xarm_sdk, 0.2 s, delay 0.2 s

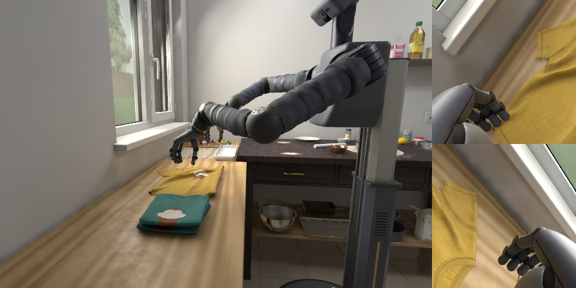R 553 -258 1011, 3 -21 -98, 100 0 4, 46, tips 15 16 125, 21 77 126, 4 77 125, -13 78 121, -28 80 109. L 617 63 976, 2 7 -100, -95 32 0, 46, tips 15 -16 124, 21 -77 125, 4 -77 125, -12 -78 122, -28 -80 109. Base. Camera 378 980 1206, 13 -98 -17, -99 -13 0
right.set_servo_cartesian([553.2, -258.2, 1011.0, 177.9, 11.9, 89.5])
right.set_gripper_position(408)
right.move_thumb(14.8, 16.1, 124.7)
right.move_index(21.0, 77.2, 125.5)
right.move_middle(4.0, 77.2, 125.4)
right.move_ring(-12.7, 77.9, 121.3)
right.move_little(-27.9, 80.1, 109.3)
left.set_servo_cartesian([616.6, 62.6, 975.5, -180.0, 4.3, -108.9])
left.set_gripper_position(404)
left.move_thumb(15.1, -16.4, 124.2)
left.move_index(21.1, -77.0, 125.1)
left.move_middle(4.4, -77.1, 125.0)
left.move_ring(-12.3, -77.8, 122.0)
left.move_little(-27.9, -80.0, 109.1)
base.move(0.0, 0.0, 0.0)

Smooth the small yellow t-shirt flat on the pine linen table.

right.set_gripper_position(409)
right.move_thumb(14.5, 15.9, 124.7)
right.move_middle(4.2, 76.9, 125.3)
right.move_little(-27.8, 80.3, 109.3)
left.set_servo_cartesian([633.1, 100.3, 996.5, -178.8, 10.9, -93.7])
left.set_gripper_position(408)
left.move_thumb(15.1, -16.5, 124.2)
left.move_index(21.1, -76.9, 125.1)
left.move_middle(4.5, -77.1, 124.8)
left.move_ring(-12.2, -78.0, 122.0)
left.move_little(-27.8, -80.1, 109.1)
